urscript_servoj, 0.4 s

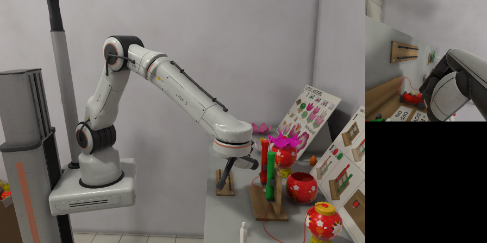R joints 48 29 95 -90 -109 20, 578 -230 907, 75 28 -60, -35 94 0, 0, tips 30 62 114, 25 67 176, 9 62 106, -14 57 94, -32 55 85. Torso joints 404. Camera 247 -995 1285, 14 96 -26, 99 -15 -5
servoj([0.8320, 0.5148, 1.6561, -1.5742, -1.8978, 0.3418])
rq_move(255)
set_thumb([0.030, 0.062, 0.114])
set_index([0.025, 0.067, 0.176])
set_middle([0.009, 0.062, 0.106])
set_ring([-0.014, 0.057, 0.094])
set_little([-0.032, 0.055, 0.085])
set_torso([0.404])

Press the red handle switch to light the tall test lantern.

servoj([0.8276, 0.5380, 1.6325, -1.5740, -1.8836, 0.3406])
set_index([0.025, 0.068, 0.177])
